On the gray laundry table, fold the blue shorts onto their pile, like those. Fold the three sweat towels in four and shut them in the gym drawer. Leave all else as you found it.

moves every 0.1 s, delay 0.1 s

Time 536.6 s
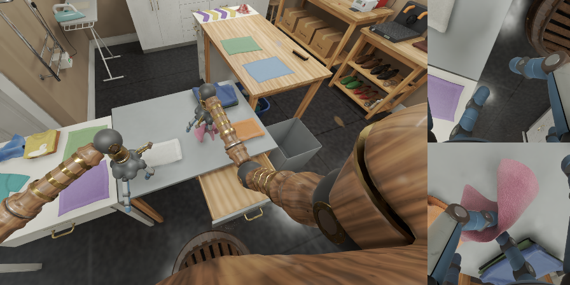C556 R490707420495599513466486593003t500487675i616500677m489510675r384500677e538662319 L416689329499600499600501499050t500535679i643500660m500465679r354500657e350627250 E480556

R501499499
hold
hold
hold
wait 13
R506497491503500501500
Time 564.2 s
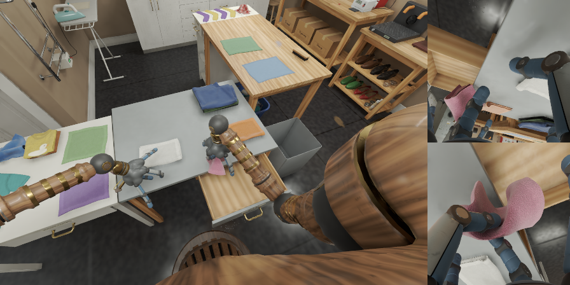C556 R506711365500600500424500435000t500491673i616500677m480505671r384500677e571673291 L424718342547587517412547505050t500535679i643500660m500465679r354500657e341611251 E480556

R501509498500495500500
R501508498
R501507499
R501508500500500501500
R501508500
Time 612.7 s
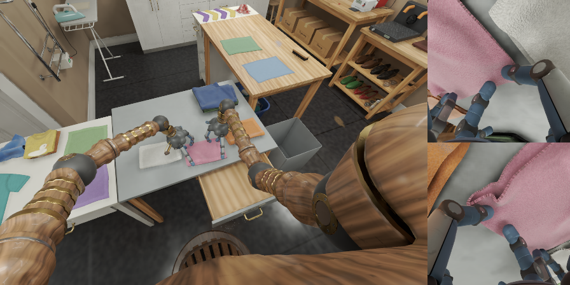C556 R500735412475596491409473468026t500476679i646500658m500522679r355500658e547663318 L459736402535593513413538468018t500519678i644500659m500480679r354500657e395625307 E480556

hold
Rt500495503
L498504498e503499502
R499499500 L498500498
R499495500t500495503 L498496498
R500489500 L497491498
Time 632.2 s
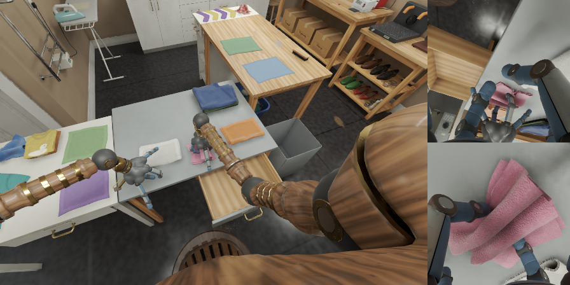C556 R485738394501600501403501474047t500468677i642500661m500535676r358500661e541669306 L427710339540591514408540503020t500520679i644500659m500480679r354500657e340609252 E480556

Ri501500499
hold
R501503498
hold
hold
hold
hold
hold
hold
hold
R501504499
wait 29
R501501499t500494502m500510503r499500499
R501501498t500475504i502500499m500526505r498500498
Rt500461504i503500498m500542504r497500497
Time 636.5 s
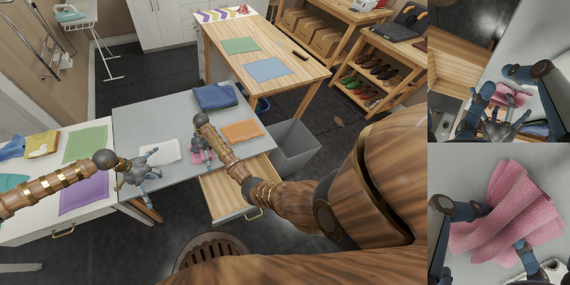C556 R485738394501600501403501474049t500467678i643500660m500536676r358500660e541669306 L427710339540591514408540503020t500520679i644500659m500480679r354500657e340609252 E480556

Rt500459501m500544502
R502503498t500460497i501500499m500540499
Rt500470495m500532497
Rt500479495m499524496r499500500
hold
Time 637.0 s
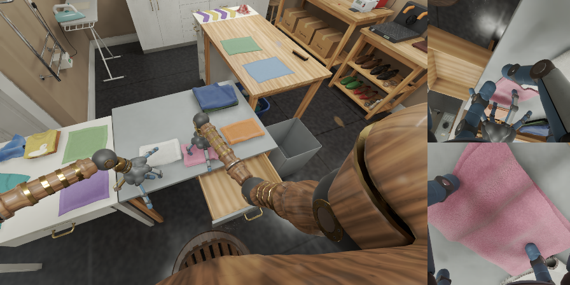C556 R485737394500600500404500474161t500408677i646500658m500589678r355500657e541669305 L427710339540591514408540503020t500520679i644500659m500480679r354500657e340609252 E480556

Rt500497499m499507499
Rt500508502m500500502
Rt500520503i497500502m500484503r502500502
Rt500531502i493500506m500465502r505500504
Rt500538498i492500506m500447497r508500506
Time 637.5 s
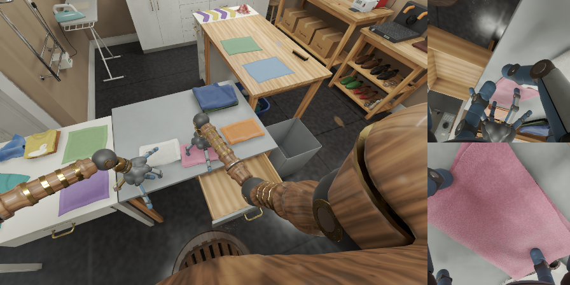C556 R485738394500600500404500474165t500411677i645500658m500595677r354500658e541669305 L427710339540591514408540503020t500520679i644500659m500480679r354500657e340609252 E480556

Rt500535495i492500506m500446492r508500506
Ri492500506m500465493r508500506
Rt500510498i492500505m500488497r508500506
Rt500515499i492500505m500492499r508500505
Rt500507502i492500505m500502503r508500505
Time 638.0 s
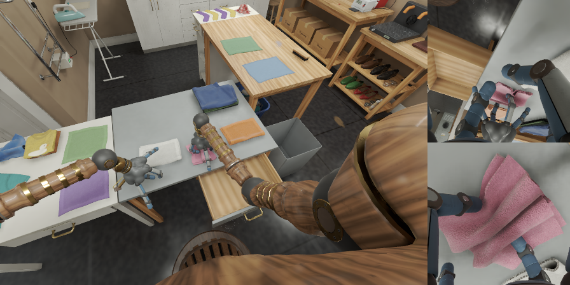C556 R485738394500600500404501474061t500456674i631500668m500536672r367500668e541669305 L427710339540591514408540503020t500520679i644500659m500480679r354500657e340609251 E480556

Rt500503503i492500505m500505504r508500505
Rt500499503i491500505m500505504r508500505
Ri492500504m500505503r508500504
Ri499500501r502500501
Rt500499501i506500497m500504502r495500497
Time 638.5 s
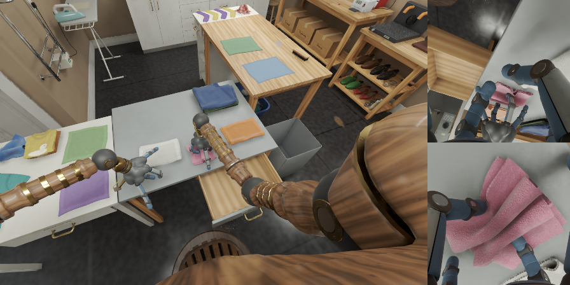C556 R485738394501600501404501474055t500463677i620500675m500538676r380500675e541669305 L427710339540591514408540503020t500520679i644500659m500480679r354500657e340609252 E480556

Ri510500494m500505502r490500494
Ri511500493r489500493
Ri510500494m500505502r490500494
Rt500498501i509500495r491500495
Ri507500495r493500495
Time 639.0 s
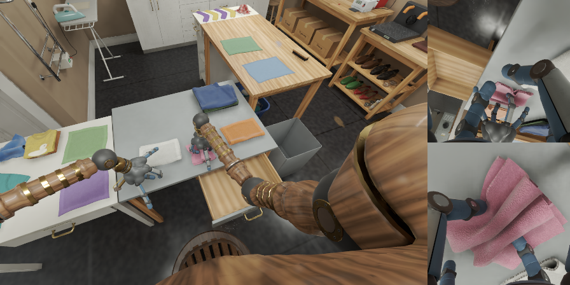C556 R485738394501600501404501474057t500463677i634500667m500539676r366500667e541669305 L427710339540591514408540503020t500520679i644500659m500480679r354500657e340609252 E480556

Ri504500497m500505502r496500497
Ri504500496r497500497
Ri507500494r497500498
Rr497500498
Rt500498501i505500496m500505502
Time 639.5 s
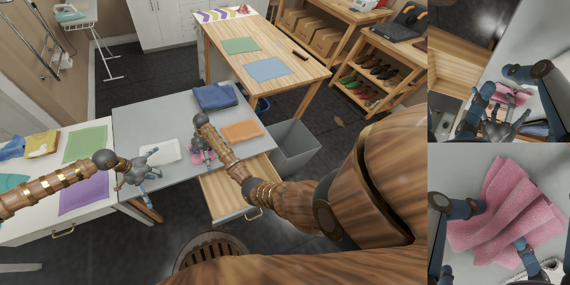C556 R485738394501600501404501474058t500462678i637500665m500540676r360500662e541669305 L427710339540591514408540503020t500520679i644500659m500480679r354500657e340609252 E480556

Rt500488502i505500496m500514503r499500499
R501501499t500469503i505500496m500531504r498500498
Rt500459501i505500496m500541502r496500496
R501501499t500463499i504500496m500538501
Rt500473497m500532498
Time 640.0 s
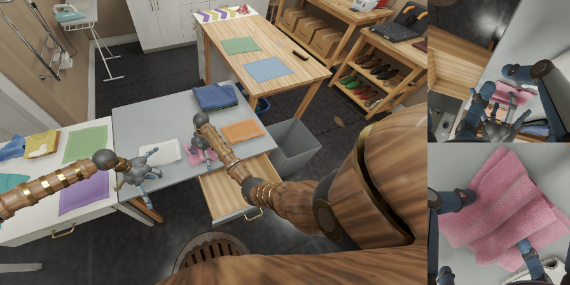C556 R485737394500600501404501474106t500435680i643500660m500561679r358500662e541669305 L427710339540591514408540503020t500520679i644500659m500480679r354500657e340609252 E480556

R501502499t500483497m500523497
R501501499r497500497
Rt500497499
Rt500506501m500501501r496500496
R501499499t500516502i497500503m500486503r497500497
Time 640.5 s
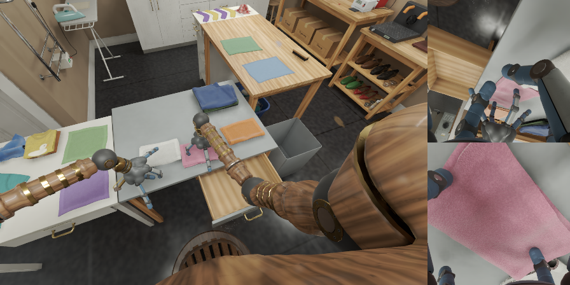C556 R485737394500600500403500474168t500407677i646500657m500594677r359500662e541669305 L427710339540591514408540503020t500520679i644500659m500480679r354500657e340609251 E480556

Rt500526501i493500506m500469502r499500499
Rt500534498i492500506m500452497r502500502
Rt500535494i492500506m500448491r505500504
R502500500t500523495i492500506m500466492r506500504
Rt500522495i492500505m500477493r508500505
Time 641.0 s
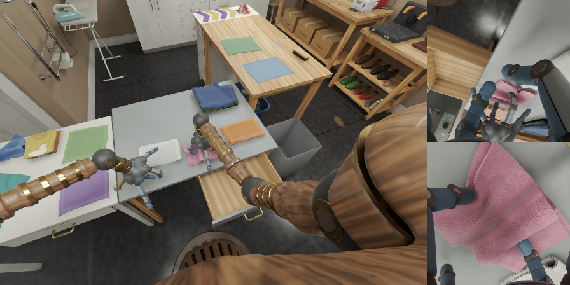C556 R485737394500600500404500474084t500446676i638500664m500550676r363500665e541669305 L427710339540591514408540503020t500520679i644500659m500480679r354500657e340609252 E480556

R501498500t500513500i492500505m500494500r508500505
R501498499t500504502i492500505m500504504r508500505
R501498499t500499504i492500505m500508506r508500505
Rt500498503i492500505m500507504r507500504
Ri492500504m500505503r503500501
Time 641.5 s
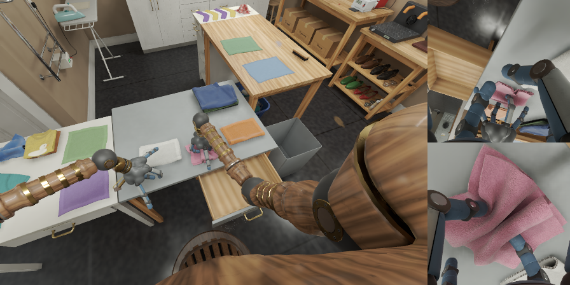C556 R485737394501600500404501474054t500464676i625500672m500537675r376500674e541669305 L427710339540591514408540503020t500520679i644500659m500480679r354500657e340609251 E480556

Rt500500502i499500501r498500499
Rt500500501i506500497r495500497
Rt500499501i510500494m500502501r492500495
Ri511500493r491500494
Ri510500494r490500494
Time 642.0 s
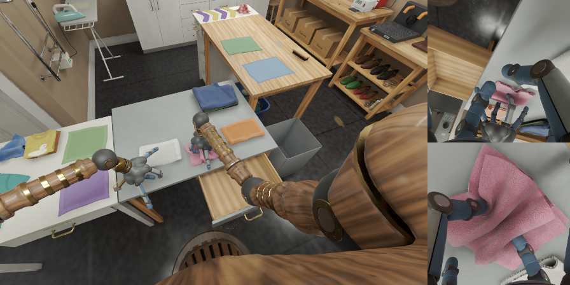C556 R485737394501600500404501474057t500463678i626500672m500540677r374500672e541669305 L427710339540591514408540503020t500520679i644500659m500480679r354500657e340609251 E480556

Ri508500494r492500494
Ri506500496m500502501r494500495
Ri505500496r494500495
Ri504500497
Rr492500493
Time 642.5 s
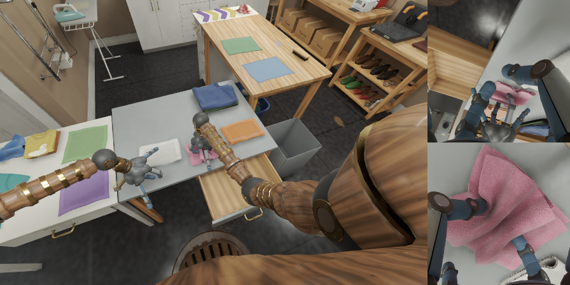C556 R485737394501600500404501474059t500463678i639500663m500541678r363500665e541669305 L427710339540591514408540503020t500520679i644500659m500480679r354500657e340609251 E480556

Ri502500498
hold
Ri502500499r495500496
hold
R501499499 L502499500
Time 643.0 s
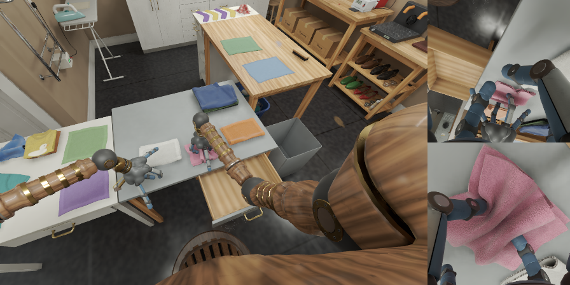C556 R485737394501600500404501474059t500463678i642500661m500542678r361500664e541669305 L427710339540591514408540503020t500520679i644500659m500480679r354500657e340609251 E480556

R501495499 L504499504
R501490500i501500499 L507499508500499500500
R501484500 L509500511499498500500
R502482499 L510500512499497500500
R503486500t500494501i503500497m500501501r498500498 L511500513499497501500
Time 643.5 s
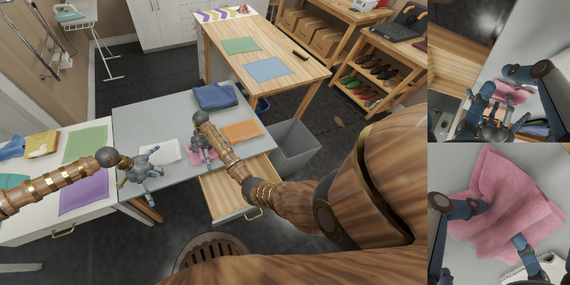C556 R485731394501600501404501474060t500462678i643500660m500542678r356500659e541669305 L430711343540591514408540501020t500520679i644500659m500480679r354500657e343611256 E480556

R504491500t500501501m500498501 L512500514499497501500
R505493501499500501500t500508500m500492500 L513501516499497500500
R506493501499500502500t500512500m500487500 L513502517499496500500
R507492501499500503500t500512500m500487500 L513502517499496500500
R507492501499499503500t500510500m500487499 L514502517498496500500
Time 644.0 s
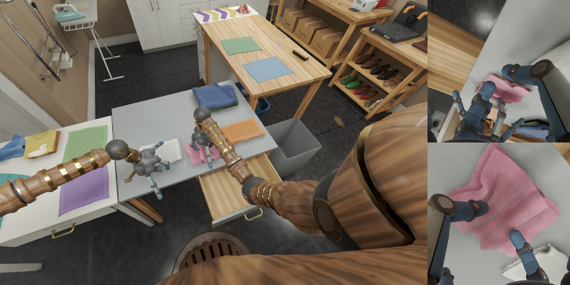C556 R487727394499600500404499474045t500470679i646500657m500534679r357500660e542669305 L436712352538591514408540494020t500520679i644500659m500480679r354500657e348614265 E480556

R508492502499499504500t500505500m500494499 L514502518498496500500
R510493503499499504500t500503500m500494500 L514502519499496500500e514503523
R511494503499499504500t500506497i498500502m500491496r499500499 L515503519499496501500
R512495503499499504500t500501500i500500501m500498500r497500498 L515504520499496501500
R512497503498498505500t500503499i499500501m500495498r498500498 L515504519499496500500
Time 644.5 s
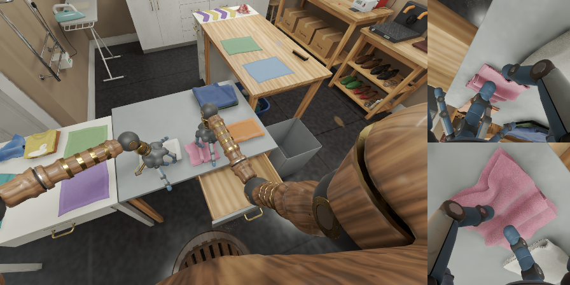C556 R492723396492600498404491472021t500480677i646500658m500521677r357500660e545669305 L443714362537592513409539485020t500520679i644500659m500480679r354500657e356616277 E480556

R512499503498498505500t500508496i495500504m500489494r501500501 L515504518499496500500
R513500504498499504500t500498501i500500499m500501501r498500498 L514505518499496500500
R513500503499499504500i505500496 L513506517499496500500
R512499502499499505500i503500497 L512506516499497500500
R512499502499499504500i503500497r497500497 L512506515499497500500
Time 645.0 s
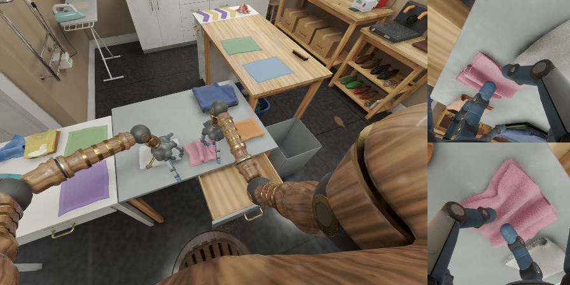C556 R497723397484599495406483470020t500480678i640500662m500519677r356500660e547669305 L450717372537592513410539478020t500520679i644500659m500480679r354500657e363619284 E480556

R511499502499499504500i505500496r496500496 L511507514499497501500e517502517
R511500502499499504500i509500492 L510507513499497501500e516501516
R510500501499499503500i508500493 L510506512500497500500e515503513
R509500501499499503500i504500496 L509506511500497500500
R508499501499499503500i501500499 L508505509500497500500
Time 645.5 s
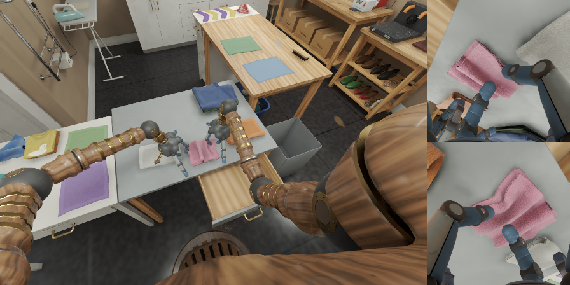C556 R503723399476597492409475468024t500478679i646500657m500522678r357500660e549669305 L456721380535593513412538472020t500520679i644500659m500480679r354500657e372621293 E480556

R507499501 L506504507500498500500
R504500500499500501500 L504502504500499500500
hold
hold
L500499498
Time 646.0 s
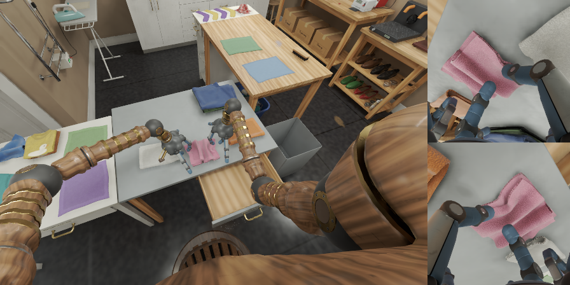C556 R505723399473596490410472468024t500478679i647500657m500522678r357500660e550669305 L458723384535593513412537469020t500520679i644500659m500480679r354500657e375622295 E480556

hold
hold
R499499499
L499499499
hold
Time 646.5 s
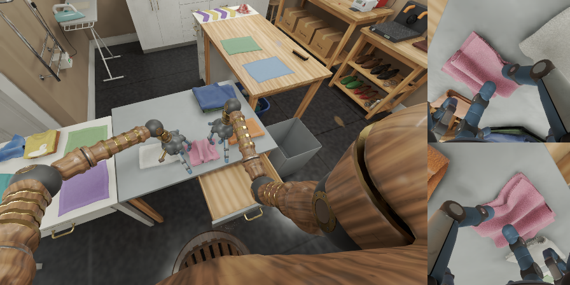C556 R505723399474596490410472468024t500478679i647500657m500522678r357500660e550669306 L458723383535593513412537469020t500520679i644500659m500480679r354500657e375622295 E480556

hold
hold
R497499495500500501500 L503500501
R495500491500500502500 L507501504500500499500
R494501489500500502500 L509502505
R493502488499500503500 L509503506501499499500
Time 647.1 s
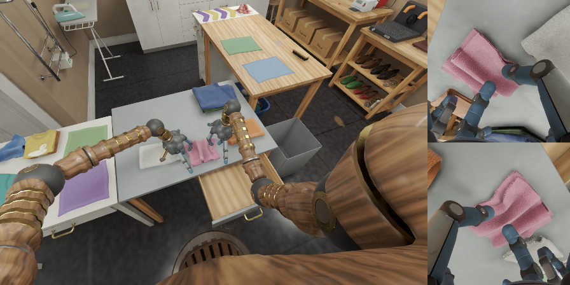C556 R503724397472595490410470468024t500478679i647500657m500522678r357500660e550670304 L460723385536592513413538469020t500520679i644500659m500480679r354500657e376622296 E480556

R491504487499499503500 L510504508
R491505486499499503500 L510505508501500499500
R491506486499500504500 L510507508501500498500
R491508486498500504500 L510509507
R492510489498500504500 L509510505500500498500e515505507
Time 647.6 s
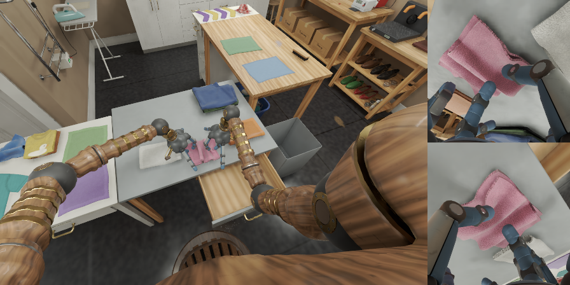C556 R498727390466593488412463468024t500478679i647500657m500522678r357500660e549672298 L466728390538591514414541469020t500520679i644500659m500480679r354500657e384626299 E480556

R493512491499500504500 L507511504501500498500
R495513494499500503500 L504512502
R497513497499500503500 L503512500501499499500
R499511499499500503500 L501511499
R500509499500500502500 L500509498501500499500
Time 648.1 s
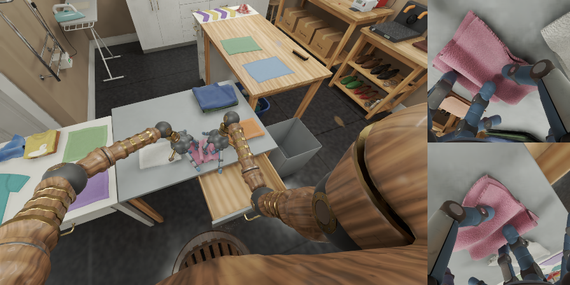C556 R495734387460590485415457469024t500478679i647500657m500522678r357500660e549672296 L468734392540590515415543469020t500520679i644500659m500480679r354500657e389629300 E480556

R500505499
R500502499 L500501499t500501501
R502501500 L499501499
R504500501 L498500498
R506500501t500496502 L497500498t500503502
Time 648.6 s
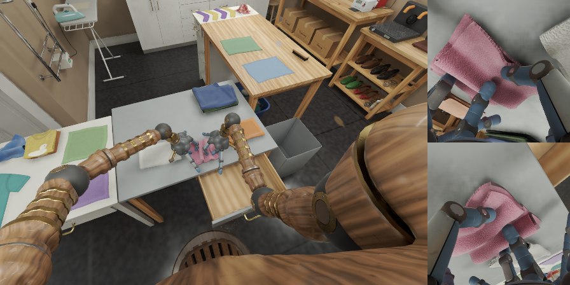C556 R496735388459590486415457469021t500481677i647500657m500522678r357500660e550673296 L468736392541590515415544469017t500517678i644500659m500480679r354500657e389630299 E480556

R508500502t500495502 L496500498t500504502
R509500502t500494503 L495500497t500505502
R510500502 L495500497
R510500502t500494503 L495500497t500506502
R511500502t500493503 L494500498t500506503
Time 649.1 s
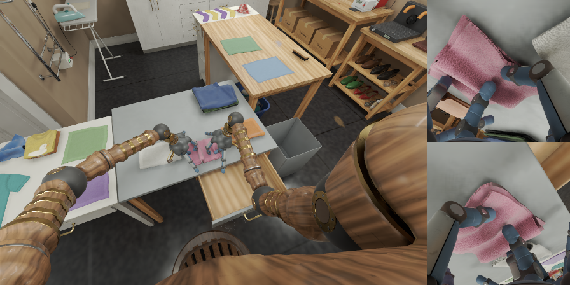C556 R501735390459590486415457469022t500480678i647500657m500522678r357500660e551672297 L466736391541590515416544470018t500518678i644500659m500480679r354500657e387630298 E480556

R511500503 L494500498
R510501503t500493503 L494500497t500506503
R509501502 L495500497t500506503
R509501502t500493503 L496500498e500498502
R508501502 L496501498t500506503
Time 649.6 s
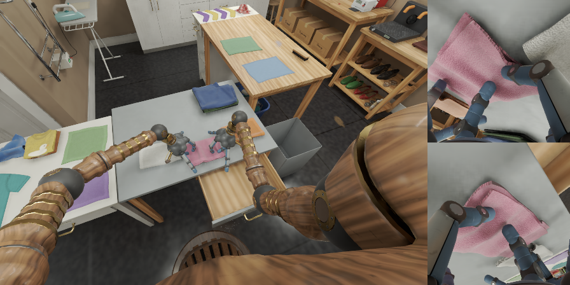C556 R506735392459590486415457469023t500479678i647500657m500522678r357500660e552672298 L463735390541590515416544470018t500519678i644500659m500480679r354500657e385630297 E480556

R506501501t500492504 L496501498t500507503
R504501500
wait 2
Rt500491504 Lt500508504
R501501498
R502502496499500500500 L500501496
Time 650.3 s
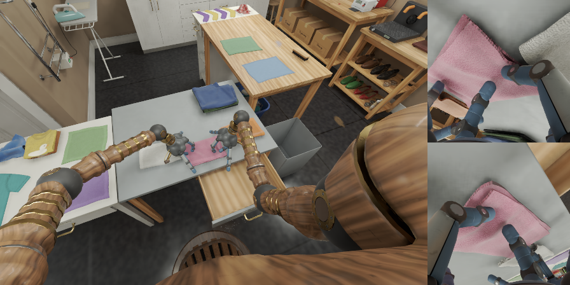C556 R507735392459590486415457469023t500479679i647500657m500522678r357500660e552672299 L462735390541590515415544470019t500519678i644500659m500480679r354500657e385630297 E480556

R503503493t500491504 L500502493499500500500
R504503490 L502502490
R504503488499501500500t500490504 L503502488
R504503487 L504502487t500508503
R504502487 L504502486
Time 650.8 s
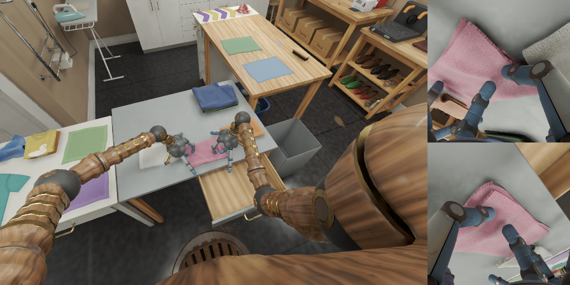C556 R508735389459590485415456470023t500479679i647500657m500522678r357500660e552673296 L463735387541590515415544469019t500519679i644500659m500480679r354500657e383630295 E480556

R505503487 L505502486t500509503
R505503486 L505501486e496501496
R505503485t500490504 L505501485e496500497
R505503485 L504502485t500508504
R505503485 L505502485
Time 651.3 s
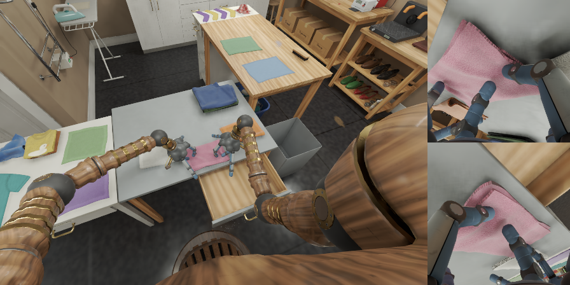C556 R511735384459590486415456470024t500478679i647500657m500522678r357500660e552674290 L465735381541590515415544469020t500520678i644500659m500480679r354500657e380631292 E480556

R505503485 L505502484t500507504
R505503486t500490504 L505502485
R505503487 L504502486
R504503487 L504502487
R504503488 L504502488
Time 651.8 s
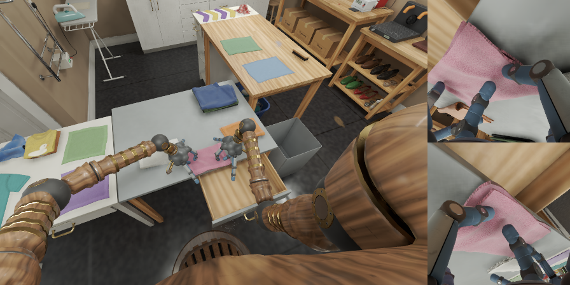C556 R513735377459590486415456470024t500478679i647500657m500522678r357500660e552676284 L467735374541590515415544469020t500520679i644500659m500480679r354500657e377632289 E480556

R504503490 L503502490
R504503491t500489504 L503502491
R502499493 L502498494
R501495496t500490504 L501494496
R501489498 L499488498e495493503
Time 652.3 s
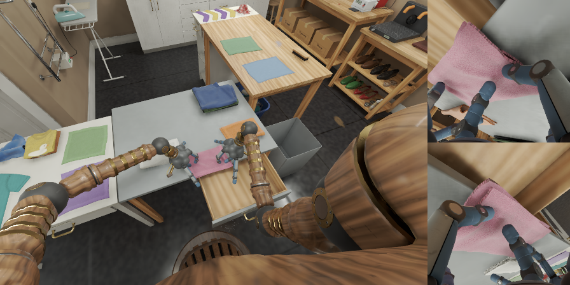C556 R515735373459590485415456470026t500476679i647500657m500522678r357500660e552676280 L468735370541590515415544469021t500521680i644500659m500480679r354500657e376633287 E480556

R501485499 L497484498t500504501e493490502
R500486500t500499500 L496486497t500500499
R499490502t500503497m500504500 L497491494t500494497
R498492502t500499497m500509500 L497493493
R497491503t500493498m500514501 L496492493500499500500t500495498
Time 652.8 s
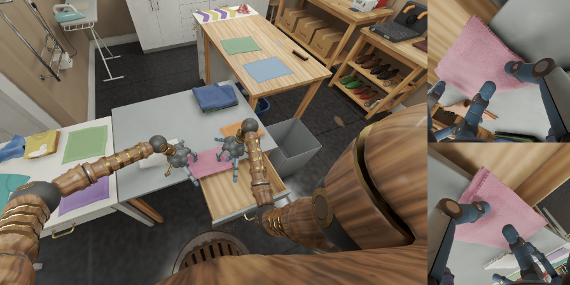C556 R515729374459590485415456470032t500470681i647500657m500522678r357500660e552676280 L467729369541590515416544469024t500525681i644500659m500480679r354500657e372630286 E480556

R496491503t500487499m500517500 L495491492501495500500
R496491504t500485499m500518500 L495491491501491499500
R495490504501500499500t500489500 L496491489501489499500
R493490505501500498500 L496491488501488499500
R491493506502500496500 L497491487502488499500
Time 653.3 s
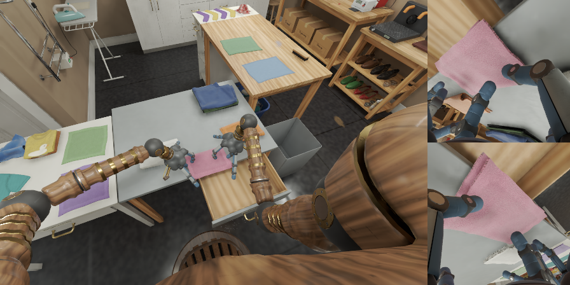C556 R512724376459590485415457470071t500454679i647500657m500544678r357500660e552676283 L464724365540589520420545460020t500520679i644500659m500480679r354500657e367631278 E480556

R490496508502499495500 L497492486502487499500
R489498508502500494500 L498492485501487499500
R488498508502500494500 L499493484501486499500e499515474
R487499507503500494500 L499495483502486499500
R487499506503500494500 L501496482502486499500
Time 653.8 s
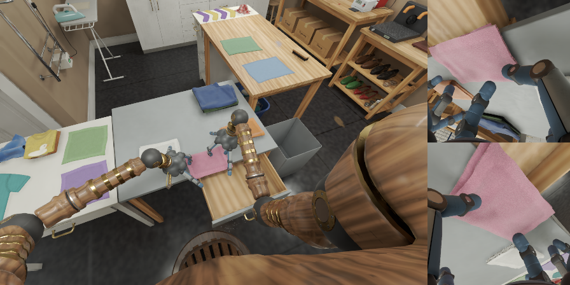C556 R506722381469594488411467468075t500452679i647500657m500547679r357500660e550675289 L463720357534588534435548441020t500520679i644500659m500480679r354500657e365641260 E480556

R486499505503500494500 L502496482502485499500
R486499505502500494500 L502497482502485499500
R486499505502500494500 L503497482502486499500
R487499506503500494500 L504498483501486499500
R487499505503500494500 L504498483501486499500
